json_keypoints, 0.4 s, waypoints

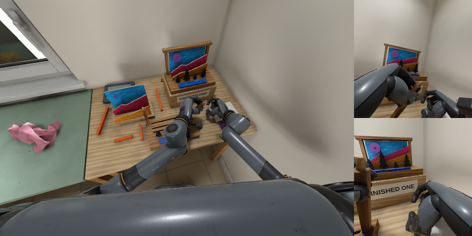R 549 -210 47, 40 57 -72, 91 -37 20, 11, tips 18 27 108, 26 65 109, 6 44 75, -13 41 66. L 492 -145 150, 40 -74 -54, -90 -21 -37, 8, tips 16 -35 124, 25 -60 125, 6 -59 124, -14 -43 56. Base. Head -4 57. Camera 119 -5 637, 54 -4 -84, -8 -100 0
{"right": {"points": [501.3, -278.9, 133.5, 534.7, -204.3, 44.3, 562.7, -215.8, 50.5], "thumb": [17.5, 27.1, 107.8], "index": [25.6, 65.4, 109.0], "middle": [5.6, 43.5, 74.6], "ring": [-13.2, 40.7, 66.2]}, "left": {"points": [444.1, -56.3, 214.8, 479.1, -148.3, 144.7, 504.4, -142.4, 155.1], "thumb": [16.1, -35.1, 123.7], "index": [24.6, -59.7, 125.0], "middle": [5.6, -59.5, 124.3], "ring": [-13.5, -42.7, 56.4]}, "base": [0.0, 0.0, 0.000], "head": [-0.076, 1.003]}

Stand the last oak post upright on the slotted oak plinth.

{"right": {"points": [501.2, -278.9, 133.5, 534.6, -204.3, 44.3, 562.6, -215.7, 50.6], "thumb": [17.5, 27.0, 107.8], "index": [25.3, 65.4, 109.0], "middle": [5.6, 43.7, 74.3], "ring": [-13.3, 40.6, 66.3]}, "left": {"points": [446.8, -52.8, 213.7, 483.7, -146.1, 147.1, 501.9, -141.6, 153.9], "thumb": [20.3, -61.3, 112.8], "index": [23.7, -43.2, 118.3], "middle": [5.6, -48.0, 118.5], "ring": [-13.4, -42.7, 56.3]}}
